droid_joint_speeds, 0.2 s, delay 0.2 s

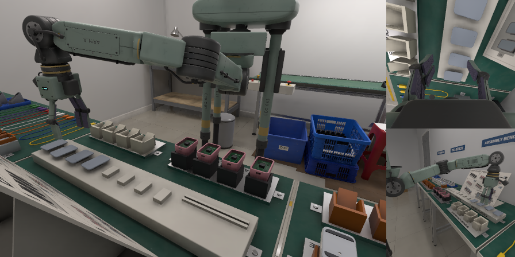R joints 1 107 85 78 74 98 11, 659 -383 75, -1 0 -100, 100 -3 -1, 74. Torso joints 618. Base. Camera 1068 118 309, -87 -29 -39, -32 95 1

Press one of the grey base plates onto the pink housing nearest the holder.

[0.32, -0.08, 0.11, -0.37, 0.12, -0.05, 0.28, 0.39, 0.000, 0.000, 0.000, 0.00]
